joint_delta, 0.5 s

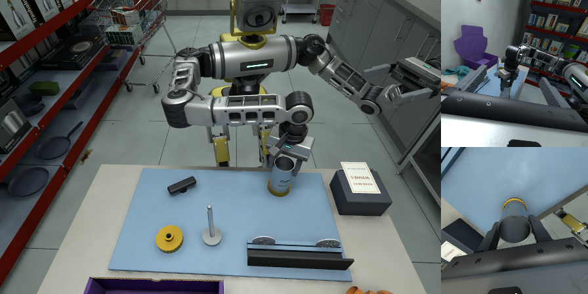R joints 96 15 -85 85 -86 97 110, 456 -17 106, 1 0 -100, -63 -78 0, 59. L joints 52 40 0 93 -55 89 -37, 436 207 331, 6 -100 -7, -100 -6 -3, 110. Torso joints 293. Base. Camera 873 -277 660, -69 13 -71, 20 98 -2

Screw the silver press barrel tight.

R499501499502499498501515 L499500500500500500500500 B500500500
